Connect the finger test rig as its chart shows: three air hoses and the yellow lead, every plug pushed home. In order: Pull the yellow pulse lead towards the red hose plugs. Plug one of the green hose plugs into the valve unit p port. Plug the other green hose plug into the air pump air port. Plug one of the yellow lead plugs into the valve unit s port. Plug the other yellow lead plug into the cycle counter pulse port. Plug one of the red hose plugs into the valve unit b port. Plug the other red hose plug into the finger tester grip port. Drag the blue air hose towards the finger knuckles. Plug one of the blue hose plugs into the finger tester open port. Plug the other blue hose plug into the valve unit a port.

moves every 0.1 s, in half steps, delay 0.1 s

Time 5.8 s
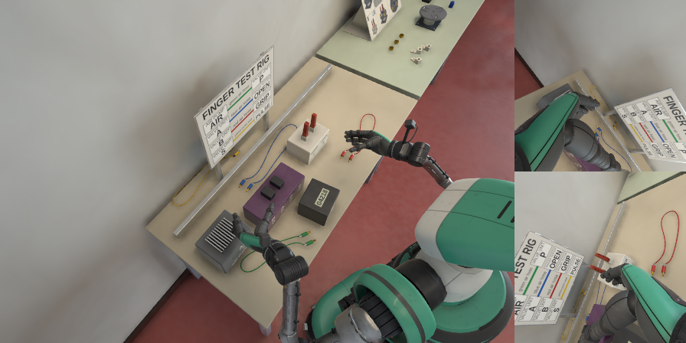C558 R568724425401517501508541591096t515488623i521606624m504606625r487607622l472604602e673765389 L485706351503524597590457508096t515512623i521394624m504394625r487393622l472396602e514755260

hold
Lm500502500
Li498500500m500519499r500511501l500502501
Li496500500m500544485r500542494l502524507
Li495500500m502556462r502564467l506554496
Lm502542456r503552448l507562468
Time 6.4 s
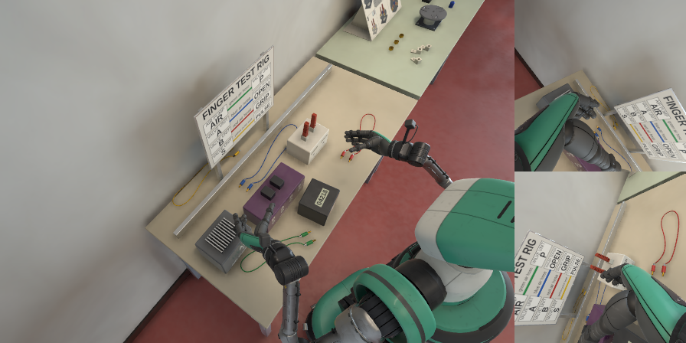C558 R568724425401517501508541591096t515488623i521606624m504606625r487607622l472604602e673765389 L485706351503524597590457508087t515512623i518395624m504426618r487421620l473410608e514755260

Li498500500m502519468r502524454l504539454
Lr501504475l502512462
Lm500502493
Lm500500495r500500498
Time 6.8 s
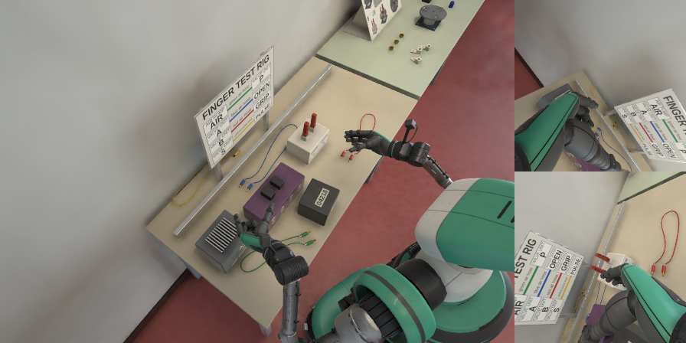C558 R568724425401517501508541591096t515488623i521606624m504606625r487607622l472604602e673765389 L485706351503524597590457508072t515512623i516395624m506457578r490460568l479461562e514755260

Rm500498500 Lr500500498l500500498
Ri498500500m500481499r500489501l500498501
Ri496500500m500456485r500458494l502476507
Ri495500500m502444462r502436467l506446496
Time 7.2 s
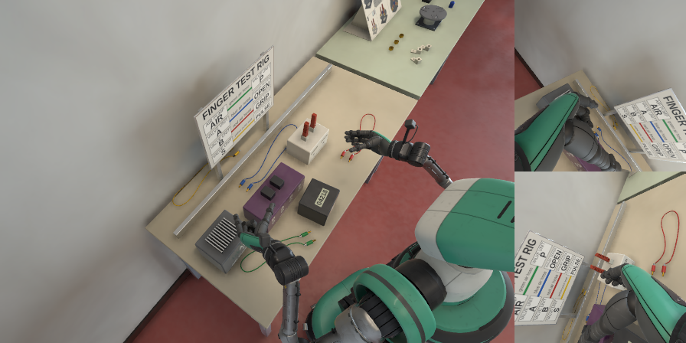C558 R568724425401517501508541591092t515488623i519606624m504585623r487592623l472598605e673765389 L485706351503524597590457507072t515512623i516395624m506456574r490460566l478461560e514755260

Rm502457456r503448447l507438468
Ri498500500m502481468r502475456l504461454
Rl502488462
Rm500499494
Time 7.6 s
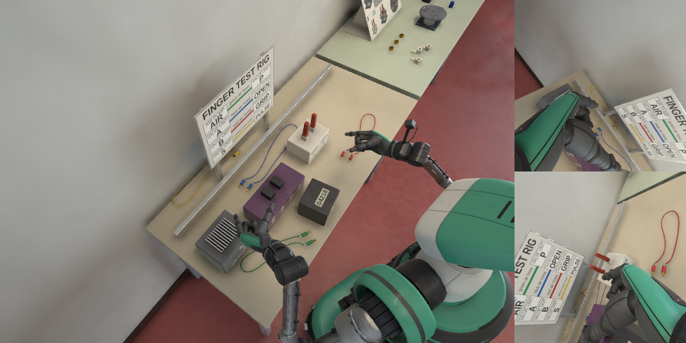C558 R568724425401517501508541591071t515488623i516605624m506544579r490539571l478539565e673765389 L485706351503524597590457507072t515512623i516395624m506456574r490460566l478461560e514755260

Rm500500495r500501495l501500494
Rl500500498
L501500504
L502498510499502504500
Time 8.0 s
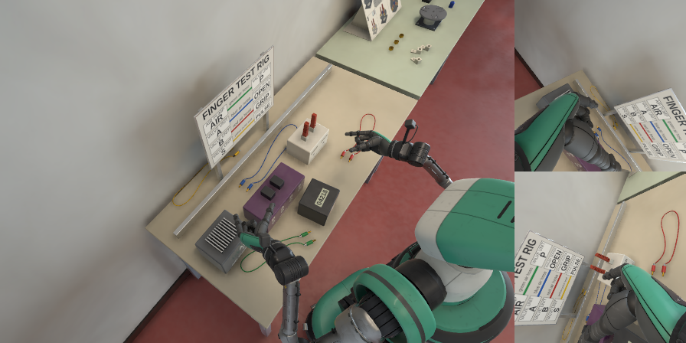C558 R568724425401517501508541591072t515488623i516605624m506544575r490540567l479539560e673765389 L485706351503524597590457508072t515512623i516395624m506456574r490460566l478461560e514755260

L499496515498506511500e496502511
L493490516498506519500e497504513
L485484514498504527500e498502509
L476478511498504535500e498498500
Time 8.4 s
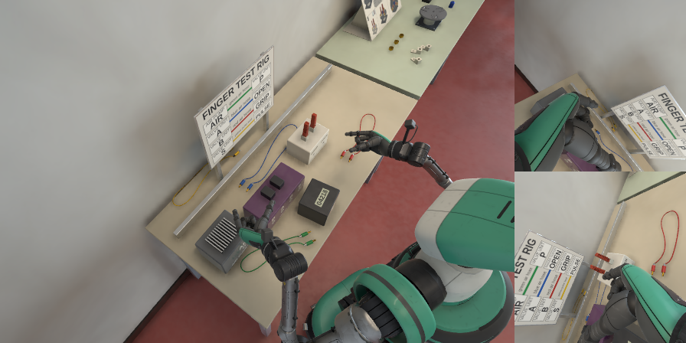C558 R568724425401517501508541591072t515488623i516605624m506544574r490540567l478539560e673765389 L483704354504526596595469505072t515512623i516395624m506456574r490460566l478461560e513754262

L471474506495502544500e500498498
L466470501493500551500e499498496
L463466500488498558500e499496496
L459462499485496565500e499496494
